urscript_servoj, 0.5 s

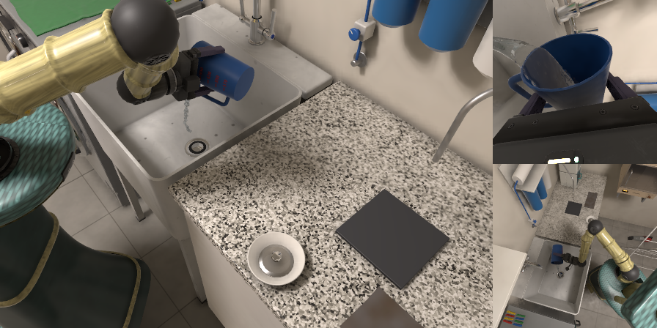R joints -9 65 44 134 0 -83 -129, 456 382 399, 72 65 -24, 19 15 97, 99. Torso joints 694. Camera 611 -415 1005, -6 63 -78, 100 9 -1
servoj([-0.1491, 1.1283, 0.7695, 2.3438, 0.0073, -1.4571, -2.2567])
rq_move(25)
set_torso([0.694])

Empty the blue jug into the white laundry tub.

servoj([-0.2712, 1.1139, 0.6130, 2.3361, -0.0548, -1.5521, -2.4757])
rq_move(48)
